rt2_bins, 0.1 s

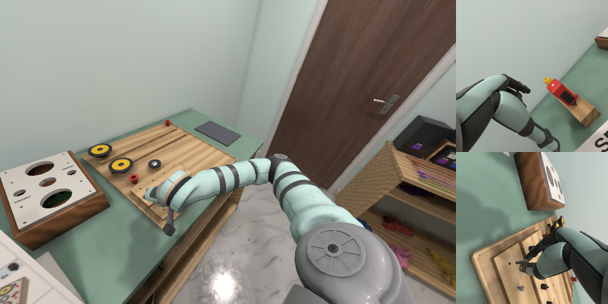R 493 -159 58, 18 -29 -94, 86 52 0, 0, tips 13 30 105, 13 49 105, 5 37 60. L 480 452 317, 13 3 -99, -97 -20 -14, 61, tips 13 11 103, 13 -89 104, 5 -37 63. Base. Head -43 29. Camera 183 -61 528, 51 -60 -62, -66 -73 16

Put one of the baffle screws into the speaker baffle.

0 132 138 135 128 128 135 253 128 128 128 128 128 128 128 128 128 128 128 128 128 128 128 62 128 128 128 128 128 128 128 128 128 128 128 128 128 128
